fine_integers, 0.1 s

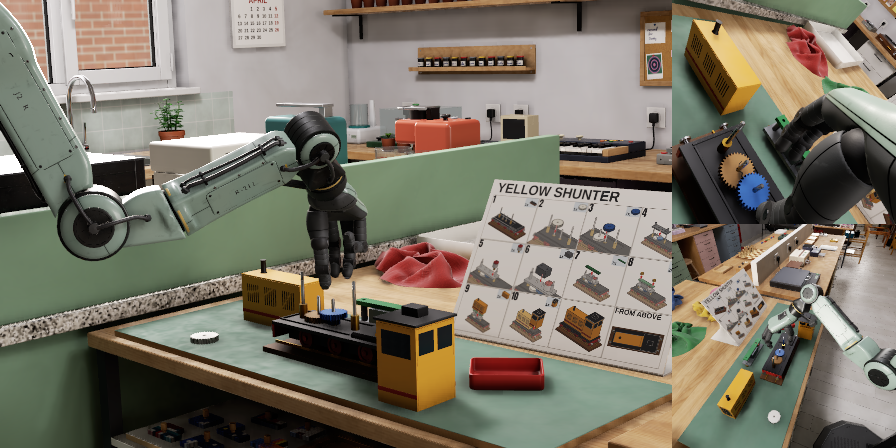R 564 -253 156, 1 -1 -100, 95 32 1, 60, tips 20 17 149, 30 96 150, 9 96 150, -13 48 80. Camera -829 -1331 532, 78 60 -17, 60 -80 -4
56375,-25286,15587,18231,25446,-9,6030,1967,1662,14859,3033,9585,15005,853,9621,15017,-1335,4826,7979

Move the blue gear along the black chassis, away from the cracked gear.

56275,-25257,14375,18243,25524,-42,6025,1972,1667,14860,3030,9581,15007,851,9609,15013,-1333,4825,7989
